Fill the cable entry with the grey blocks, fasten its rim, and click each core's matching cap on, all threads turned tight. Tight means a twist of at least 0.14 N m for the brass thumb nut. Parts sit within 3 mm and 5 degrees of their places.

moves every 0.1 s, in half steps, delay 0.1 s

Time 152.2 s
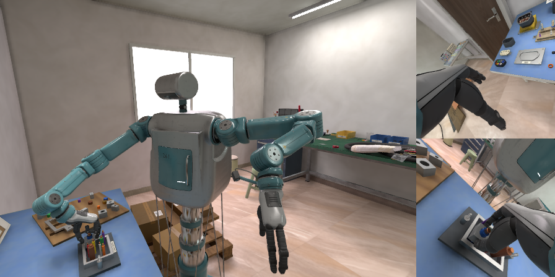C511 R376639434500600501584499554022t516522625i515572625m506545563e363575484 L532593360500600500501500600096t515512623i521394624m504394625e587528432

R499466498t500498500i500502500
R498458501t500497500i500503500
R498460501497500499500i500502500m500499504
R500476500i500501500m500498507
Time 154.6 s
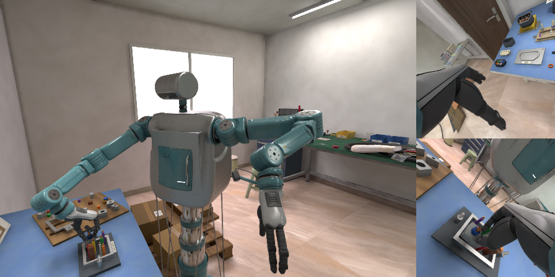C511 R378635431501600500584499555007t515531624i515563625m506543575e364573482 L532593360500600500501500600096t515512623i521394624m504394625e587528432

R501532502
R499536503
R499534503
R500528504i500502501
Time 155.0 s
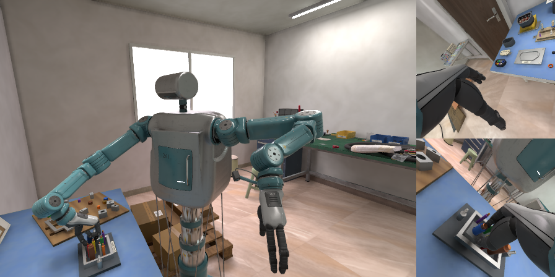C511 R378641431501600500584499555008t515530624i516562625m506543575e366575481 L532593360500600500501500600096t515512623i521394624m504394625e587528432

R500524504i499502501
R499524503i499504502
hold
Rt500503499i499506502
R499520503t500504499
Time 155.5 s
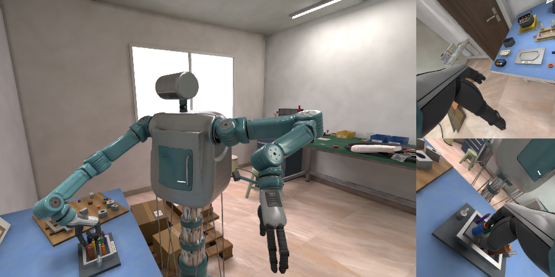C511 R378641432502600500583499555009t515528625i516560625m506543575e367575481 L533593360499600500501500600096t515512623i521394624m504394625e587528432

R499498503i499507502
R499470503e481486512
R498444501i499505501e475476512
R500436500t500500501i500499499e478476509
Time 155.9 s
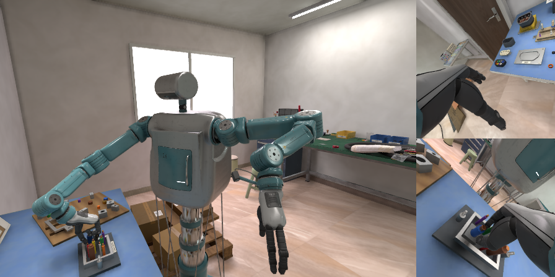C511 R378637432501600500584499555009t515531624i515566627m506544575e365575482 L532593360500600500501500600096t515512623i521394624m504394625e587528432

R500460500t500499500i500497499
R500486500
Rt500499500
hold
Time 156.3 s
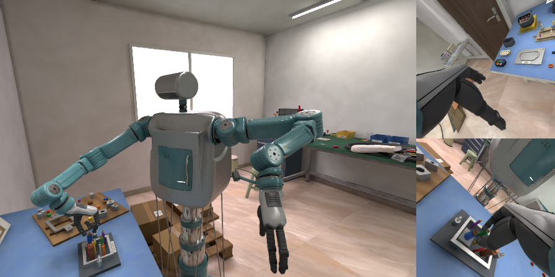C511 R378630432500600500584500555008t515531624i515564626m506543575e362571484 L532593360500600500501500600096t515512623i521394624m504394625e587528432

R499498503t500497500i500503500
R494484517t500491500i500508500
R487474539t500486500i500514500
R476484578t500487500i500513500
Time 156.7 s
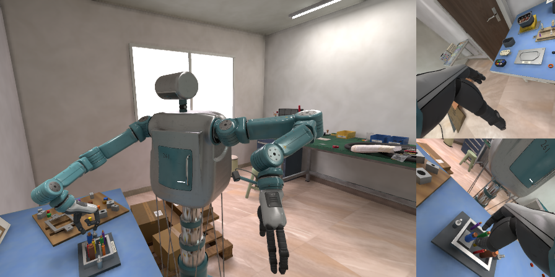C511 R377627434500600500584500555015t515526624i515568626m506543575e360571485 L532593360500600500501500600096t515512623i521394624m504394625e587528432

R465500612
R459510629
R459514633502500499500
R459514633e467474626
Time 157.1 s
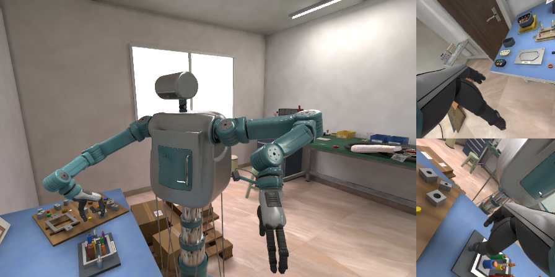C511 R369628458500600499584500555031t515515624i515579626m506543575e350571507 L532593360499600500501500600096t515512623i521394624m504394625e587528432

R459514633e476462623
R459518629e488458614
R461522617
R474534578
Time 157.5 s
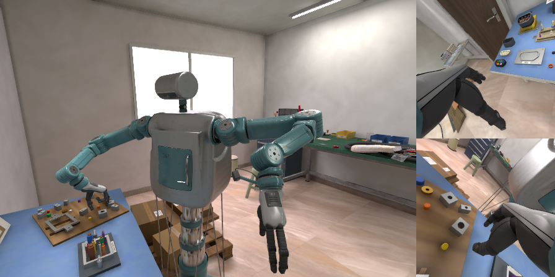C511 R361631486500600500584500555031t515515624i515579626m506543575e344564533 L532593360500600500501500600096t515512623i521394624m504394625e587528432

R489542538
R496530512
hold
hold
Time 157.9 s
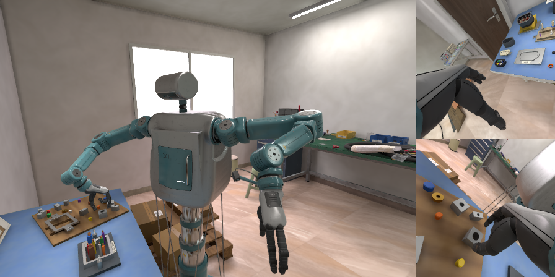C511 R358638494501600500584500555031t515515624i515579626m506543575e345562541 L532593360500600500501500600096t515512623i521394624m504394625e587528432

R500500500
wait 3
R500514500500502500500
R500530500
R500536500
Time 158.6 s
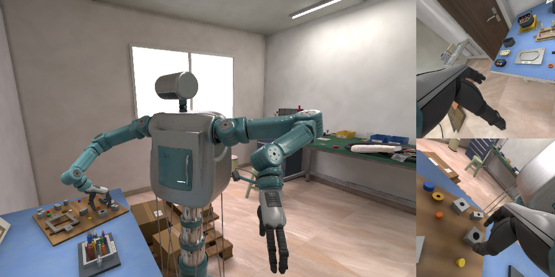C511 R358639494500600500584500554031t515515624i515579626m506543575e345563540 L532593360500600500501500600096t515512623i521394624m504394625e587528432

R500532500
R500520500499500503500
hold
hold
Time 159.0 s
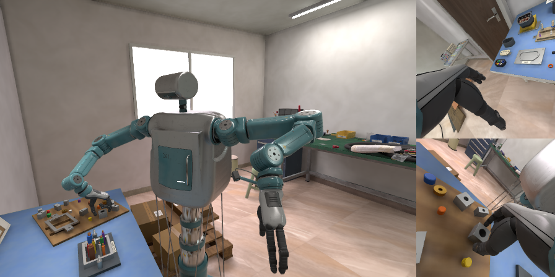C511 R358645494500600500584500554031t515515624i515579626m506543575e346566539 L532593360500600500501500600096t515512623i521394624m504394625e587528432

hold
Rt500506500i500495500
hold
Ri500495500
Rt500504500i500494500
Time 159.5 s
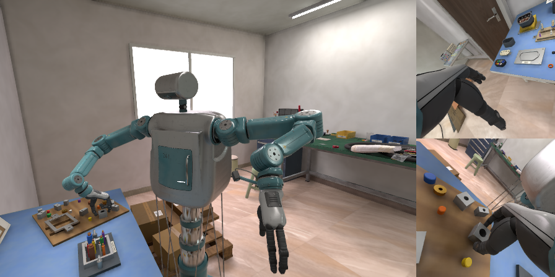C511 R358645494500600500584501554026t515519624i515576626m506543575e346566539 L532593360500600500501500600096t515512623i521394624m504394625e587528432

Rt500504500i500494500
Ri500494500
Rt500502499i500497499
Rt501507499i501492498m500500498
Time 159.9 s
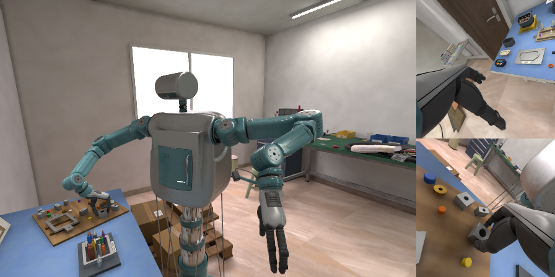C511 R358645494500600500584501554021t515521625i515571626m506543575e346566539 L532593360500600500501500600096t515512623i521394624m504394625e587528432

Rt501513497i502487496m500500497
Rt501515497i502486497
Rt501515497m500500497
Rm500500497
